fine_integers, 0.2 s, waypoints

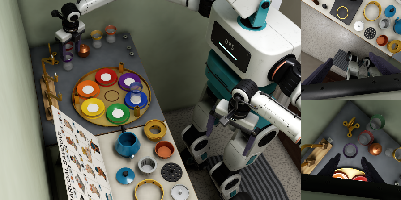R 546 -556 117, 4 -17 -98, -95 -30 1, 73. L 300 240 258, 0 0 -100, 43 -90 0, 128. Base. Camera 957 722 1352, -36 -53 -76, -86 51 5
54640,-55592,11749,24387,-17787,2092,7301,30002,24023,25848,-30613,-6980,-17,12800,0,0,0

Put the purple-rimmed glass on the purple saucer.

55596,-57001,11642,24071,-18037,2379,7301,29992,24039,25847,-30615,-6980,-3,12800,2,5,2
